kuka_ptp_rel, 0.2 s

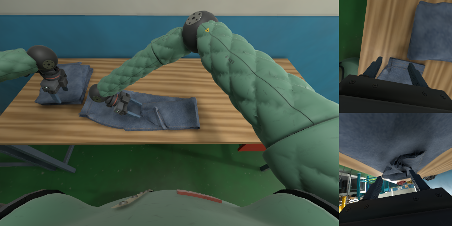R joints 90 -12 -122 85 98 -107 5, 595 173 869, 0 -76 -65, 100 0 0, 73. L joints 91 79 -105 119 72 -88 132, 614 534 972, 0 25 -97, 100 0 0, 70. Torso joints 749. Base. Head 0 54. Camera 136 10 1497, 58 -1 -82, 0 -100 1

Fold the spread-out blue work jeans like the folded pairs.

R: PTP_REL {A1 1.43, A2 3.32, A3 3.27, A4 4.20, A5 -1.11, A6 4.18, A7 0.72}
R: GRIP(75.8)
L: PTP_REL {A1 0.12, A2 -0.03, A3 0.07, A4 0.05, A5 0.10, A6 -0.20, A7 0.02}
SET_torso({t1 -1.6})
